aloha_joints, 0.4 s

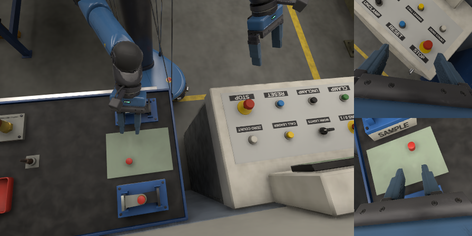R joints -7 0 110 -21 -74 -149, 558 -232 80, 60 -28 -75, -42 -91 0, 36. L joints -4 0 133 -15 -95 -163, 511 244 194, 61 22 -76, 34 -94 0, 94. Torso joints 835. Base. Camera 721 -206 676, -23 20 -95, 39 92 10
[-0.071, 0.002, 2.313, -0.267, -1.655, -2.838, 1.00, -0.129, -0.002, 1.914, -0.373, -1.295, -2.594, 0.38, 0.835, 0.000, 0.000, 0.000]

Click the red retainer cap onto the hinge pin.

[-0.070, 0.001, 2.315, -0.266, -1.656, -2.839, 1.00, -0.049, 0.176, 1.649, -0.392, -1.202, -2.560, 0.38, 0.835, 0.000, 0.000, 0.000]
